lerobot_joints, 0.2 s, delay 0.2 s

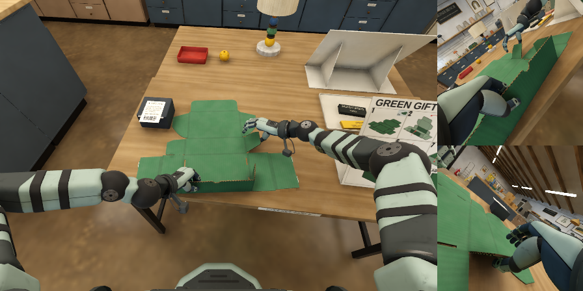R joints 82 31 44 57 -33 -32 -73, 612 -121 47, 14 50 -85, 48 72 50, 46, tips 14 9 105, 17 68 106, 3 68 106, -11 68 102. L joints 77 53 69 129 17 40 -63, 405 72 45, -1 -32 -95, -93 34 -11, 0, tips 19 -37 102, 20 -47 104, 4 -41 104, -10 -38 100. Torso joints 720. Base. Head 0 54. Camera 123 -1 664, 58 0 -81, 0 -100 0
{"right_j1.pos": 81.7, "right_j2.pos": 31.0, "right_j3.pos": 43.7, "right_j4.pos": 56.8, "right_j5.pos": -33.1, "right_j6.pos": -31.5, "right_j7.pos": -72.6, "right_grip.pos": 58, "right_thumb_x.pos": 13.6, "right_thumb_y.pos": 8.8, "right_thumb_z.pos": 104.7, "right_index_x.pos": 17.2, "right_index_y.pos": 67.9, "right_index_z.pos": 105.5, "right_middle_x.pos": 3.4, "right_middle_y.pos": 67.6, "right_middle_z.pos": 105.5, "right_ring_x.pos": -10.8, "right_ring_y.pos": 67.9, "right_ring_z.pos": 102.0, "left_j1.pos": 77.5, "left_j2.pos": 53.3, "left_j3.pos": 69.4, "left_j4.pos": 128.6, "left_j5.pos": 17.0, "left_j6.pos": 40.0, "left_j7.pos": -62.7, "left_grip.pos": 0, "left_thumb_x.pos": 19.0, "left_thumb_y.pos": -36.7, "left_thumb_z.pos": 102.0, "left_index_x.pos": 19.6, "left_index_y.pos": -46.8, "left_index_z.pos": 104.1, "left_middle_x.pos": 4.3, "left_middle_y.pos": -41.1, "left_middle_z.pos": 103.9, "left_ring_x.pos": -9.7, "left_ring_y.pos": -37.8, "left_ring_z.pos": 100.4, "t1.pos": 720.1, "forward.pos": 0.0, "left.pos": 0.0, "turn_left.pos": 0.0, "pan.pos": 0.0, "tilt.pos": 54.3}

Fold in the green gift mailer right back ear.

{"right_j1.pos": 94.4, "right_j2.pos": 24.1, "right_j3.pos": 37.1, "right_j4.pos": 68.5, "right_j5.pos": -20.8, "right_j6.pos": -21.7, "right_j7.pos": -78.2, "right_grip.pos": 54, "right_thumb_x.pos": 13.7, "right_thumb_y.pos": 12.1, "right_thumb_z.pos": 104.7, "right_index_x.pos": 17.2, "right_index_y.pos": 68.0, "right_index_z.pos": 105.5, "right_middle_x.pos": 3.4, "right_middle_y.pos": 67.8, "right_middle_z.pos": 105.5, "right_ring_x.pos": -10.7, "right_ring_y.pos": 68.6, "right_ring_z.pos": 102.0, "left_j1.pos": 76.8, "left_j2.pos": 52.4, "left_j3.pos": 68.9, "left_j4.pos": 126.9, "left_j5.pos": 16.9, "left_j6.pos": 39.9, "left_j7.pos": -63.1, "left_grip.pos": 0, "left_thumb_x.pos": 18.4, "left_thumb_y.pos": -64.5, "left_thumb_z.pos": 84.6, "left_index_x.pos": 16.0, "left_index_y.pos": -29.5, "left_index_z.pos": 95.3, "left_middle_x.pos": 4.2, "left_middle_y.pos": -32.7, "left_middle_z.pos": 99.2, "left_ring_x.pos": -9.4, "left_ring_y.pos": -37.0, "left_ring_z.pos": 99.4, "t1.pos": 719.8, "forward.pos": 0.1, "left.pos": 0.0, "turn_left.pos": 0.0, "pan.pos": 0.0, "tilt.pos": 54.2}
